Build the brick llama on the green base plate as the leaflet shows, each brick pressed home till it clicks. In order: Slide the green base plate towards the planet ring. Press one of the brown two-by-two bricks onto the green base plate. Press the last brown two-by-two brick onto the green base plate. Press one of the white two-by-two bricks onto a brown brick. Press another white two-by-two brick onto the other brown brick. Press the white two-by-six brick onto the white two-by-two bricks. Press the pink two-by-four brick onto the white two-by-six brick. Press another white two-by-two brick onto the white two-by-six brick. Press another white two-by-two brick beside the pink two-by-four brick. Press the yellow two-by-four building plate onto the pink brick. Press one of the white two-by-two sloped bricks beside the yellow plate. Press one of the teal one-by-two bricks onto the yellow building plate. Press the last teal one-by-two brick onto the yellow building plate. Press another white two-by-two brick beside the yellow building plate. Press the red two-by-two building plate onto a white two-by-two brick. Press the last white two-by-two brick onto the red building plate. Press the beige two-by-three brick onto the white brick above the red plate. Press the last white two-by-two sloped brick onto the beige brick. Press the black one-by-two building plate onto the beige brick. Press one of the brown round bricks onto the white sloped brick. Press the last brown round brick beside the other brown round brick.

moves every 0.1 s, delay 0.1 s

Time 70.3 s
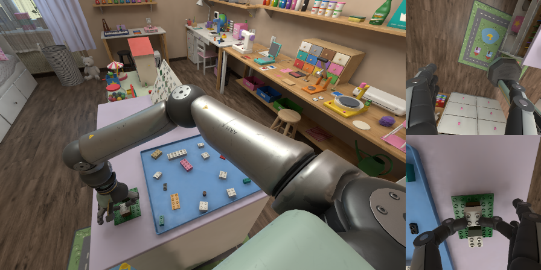C543 R425660317500600500408500460017t500481629i523578645m500516631r477579645e491558332 L332590237501600501585499552126t500576645i523426647m500426647r477426647e388494186 E468543

R502505499
R502507499m500490495
R502509499m500489495
Rt500507497
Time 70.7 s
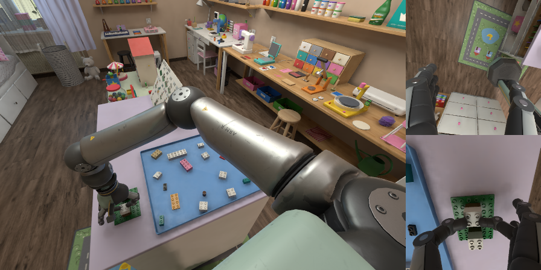C543 R425662317500600500408500461017t500481628i523578645m500517630r477579645e490559332 L331590237501600501585499552126t500576645i523426647m500426647r477426647e387495187 E468543

R502506499
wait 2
R502502500t500503499m500494498
R501499500t500500501m500499500
R501498500t500499500m500501500
R501496499
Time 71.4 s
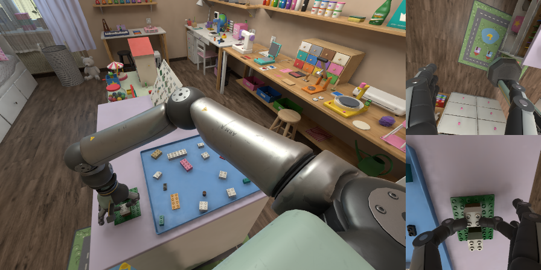C543 R425661317500600500408500460017t500481628i523578645m500516630r477579645e490559332 L331590237501600501585499552126t500576645i523426647m500426647r477426647e388495187 E468543

R502493499t500498500m500502500
R502489499i500507497r500507497
R502484500500502500500i500514493m500502500r500513493
R504480504500505500500i500517491r500514492e503486502
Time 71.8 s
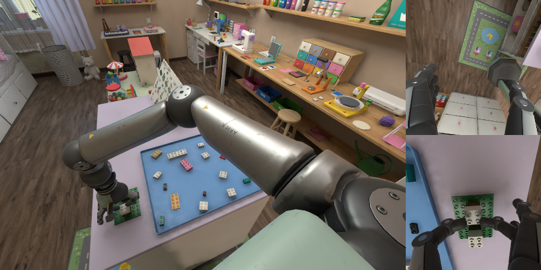C543 R425658317500600500408500461020t500480628i523581643m500518630r477582643e491557332 L332590237501600501585499552126t500576645i523426647m500426647r477426647e388494186 E468543

R512481518500512500500i500514491m500501501r500513491e512479509
R520485532500520500500i500511492r500512491e520484514
R526494542499526500500i500508494r500509493e528496519
R529503545499529500500r500506495e528506518
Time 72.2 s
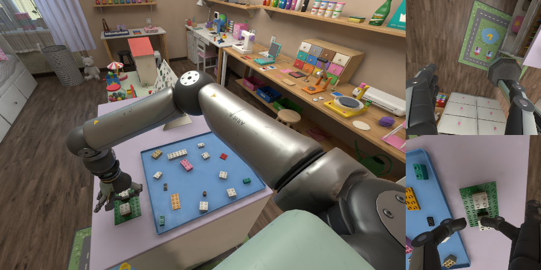C543 R429652325500600501402500478022t500479628i523597634m500519630r477596634e497551336 L332590237501600501585499552126t500576645i523426647m500426647r477426647e388495187 E468543

R528505545500531500500
R527506543500532500500i500503498
R527506542500532500500r500501499
R526505541500531500500i500502498
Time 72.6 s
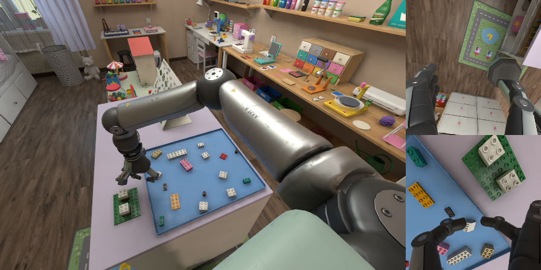C543 R441653344500600499403500525022t500479628i523601631m500519631r477602630e509554344 L331590237501600501585499552126t500576645i523426647m500426647r477426647e388494186 E468543

R526506541500530500500
R527506543501531500500e516507507
R529506545501531500500e515506506
R529507546500530500500e512508503
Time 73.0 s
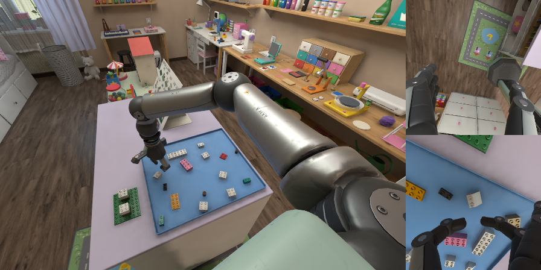C543 R452656363500600500425500566022t500479628i523603629m500519631r477602629e519558348 L331590237501600501585499552126t500576645i523426647m500426647r477426647e388495186 E468543

R528508544500527500500
R525508540500522500500
R519511528500513500500
R510512515
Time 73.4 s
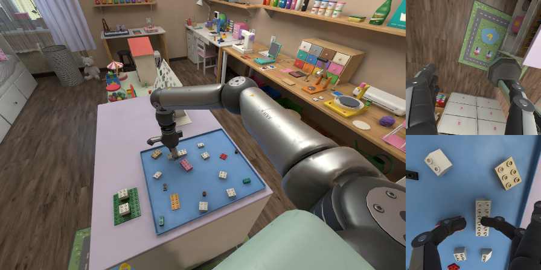C543 R465661384500600499461501592022t500479628i523603629m500519631r477602629e523563349 L331590237501600501585499552126t500576645i523426647m500426647r477426647e387495186 E468543

R505508506501500500500
hold
hold
hold
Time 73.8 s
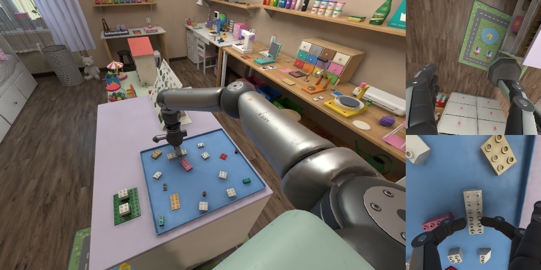C543 R466664386500600500462501592022t500479628i523603629m500519631r477602629e523564349 L331590237501600501585499552126t500576645i523426647m500426647r477426647e388495186 E468543

hold
hold
R501500499
R500500498
hold
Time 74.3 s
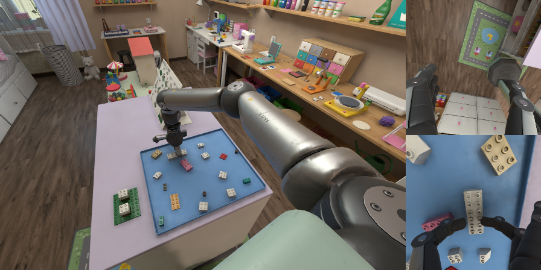C543 R466664386500600500461500592022t500479628i523603629m500519631r477602629e523564348 L331590237501600501585499552126t500576645i523426647m500426647r477426647e387495186 E468543

hold
R502499499
hold
R501499501
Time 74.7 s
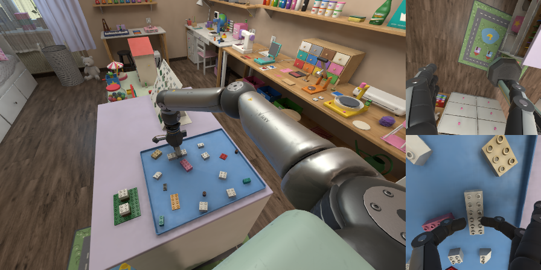C543 R466664386500600500461500592022t500479628i523603629m500519631r477602629e523564349 L331590237501600501585499552126t500576645i523426647m500426647r477426647e388495186 E468543

R501500502500499501500
R501501502
R501502501
R501503500
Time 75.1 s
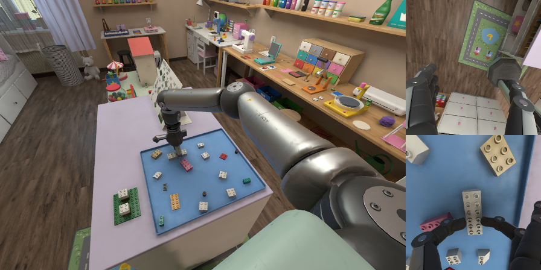C543 R466664387500600500461500592022t500479628i523603629m500519631r477602629e523564348 L331590237501600501585499552126t500576645i523426647m500426647r477426647e387495186 E468543

R501505500
R501504499
R501502499
hold
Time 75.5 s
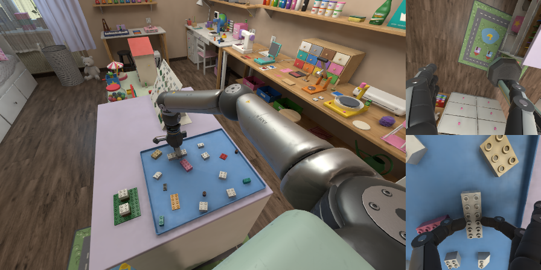C543 R465666387500600500461500592022t500479628i523603629m500519631r477602629e522566348 L331590237501600501585499552126t500576645i523426647m500426647r477426647e388495186 E468543

R502499499
hold
hold
R501500499t500503501m500496500
R501501499t500505501m500495500
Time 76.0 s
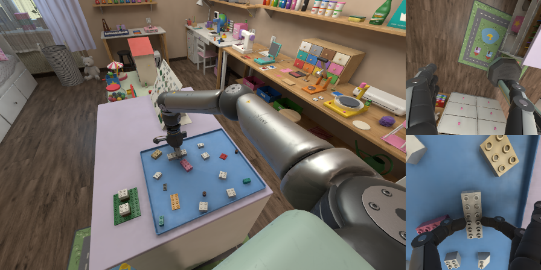C543 R466666387500600500461500592022t500479628i523603629m500519631r477602629e522566348 L331590237501600501585499552126t500576645i523426647m500426647r477426647e387495186 E468543

Rm500495500
Rt500504500m500495500
Rt500500498i500499501m500497498
R501499500t500503497i500495504m500493496r500496504
R501496500t500505495i500494505m500489493r500494505
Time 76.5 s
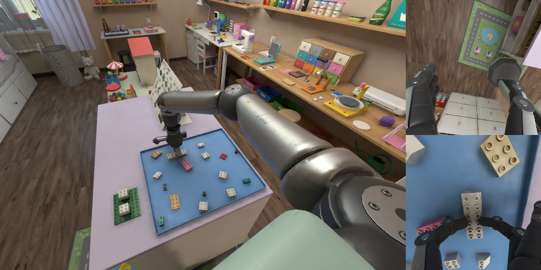C543 R465667387500600500461500592017t500482630i523603629m500516632r477602629e522566348 L331590237501600501585499552126t500576645i523426647m500426647r477426647e387495186 E468543

R502491499t500506496i500494505m500490494r500494505
R502484498t500507496i500494505m500489494r500494505
R499478495500498500500i500494505r500494505
R491474485500491500500i500493505r500493505
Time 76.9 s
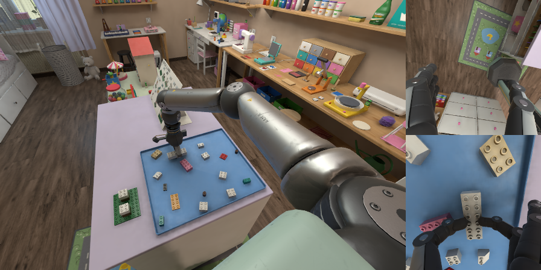C543 R466662387500600500460500592017t500481629i523595635m500516631r477596635e524562349 L331590237501600501585499552126t500576645i523426647m500426647r477426647e388495186 E468543

R481474472500484500500i500493504e493478500
R475481462500476500500e487476497
R472490457500470500500i500494503r500495503e482484494
R472495457500468500500i500493504r500495503e478490492
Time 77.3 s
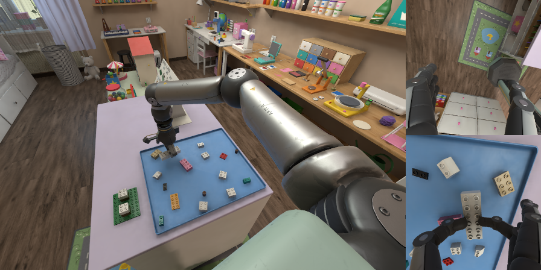C543 R458653376500600500440500580017t500481629i523588640m500516631r477589639e522555348 L331590237501600501585499552126t500576645i523426647m500426647r477426647e387494186 E468543

R474496459500468500500e477491491
R475494461500468500500i500494503r500496502e476491490
R475495462500469500500
R475496461500469500500
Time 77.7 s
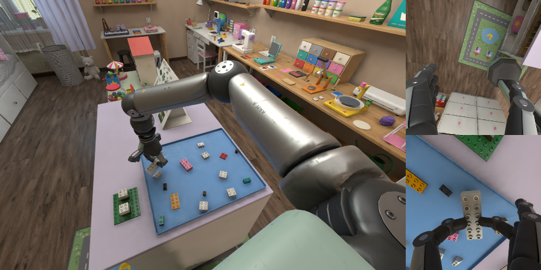C543 R444650356500600500407500537017t500481629i523580644m500516631r477584643e510549344 L331589237501600501585499552126t500576645i523426647m500426647r477426647e388494186 E468543

R474496460500468500500i500498501r500497501
R473495459500468500500
R473495458500469501500r500497501
R473497458500471501500r500497501
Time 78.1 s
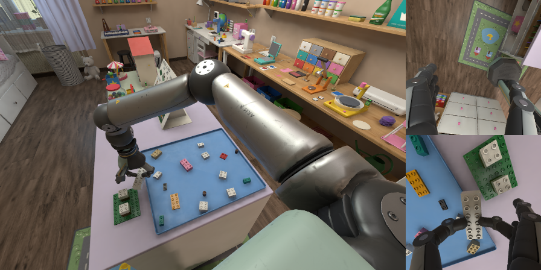C543 R432649339500600500401500489017t500481629i523578645m500516631r477580644e499546337 L331589237501600501585499552126t500576645i523426647m500426647r477426647e388494186 E468543

R475500461500476500500
R482506472500486500500
R491512485
R498509494
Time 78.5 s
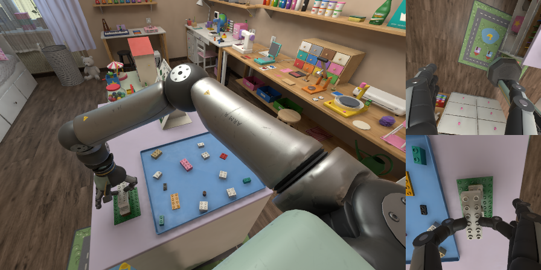C543 R423650325500600500408500461017t500481629i523578645m500516631r477578645e491547331 L332589237501600501585499552126t500576645i523426647m500426647r477426647e388494187 E468543

hold
hold
hold
R500503501
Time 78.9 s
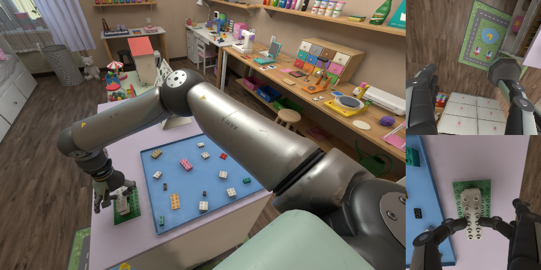C543 R422652324500600500408500461017t500481629i523578645m500516631r477578645e489548330 L332589237501600500585499552126t500576645i523426647m500426647r477426647e388494186 E468543

R500506502
R501505501
hold
hold
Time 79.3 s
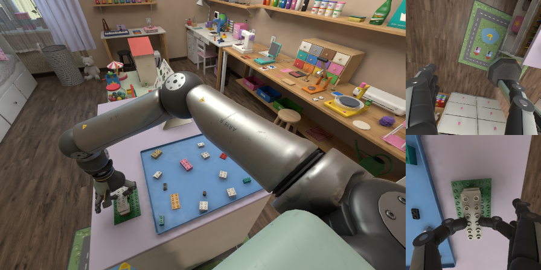C543 R422654324500600500408500461017t500481629i523578645m500516631r477578645e489550330 L332589237501600501585499552126t500576645i523426647m500426647r477426647e388494186 E468543

hold
hold
R501500499
R501501500
R501502500
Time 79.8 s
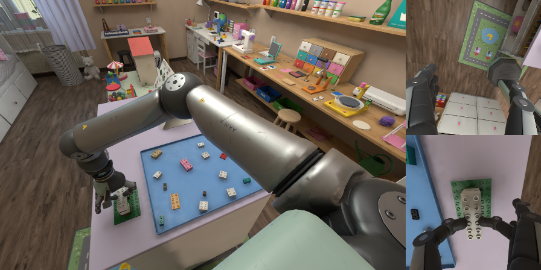C543 R422655324500600500408500461017t500481629i523578645m500516631r477578645e489550330 L332589237501600501585499552126t500576645i523426647m500426647r477426647e388494186 E468543

hold
hold
hold
R502503499
R502506499
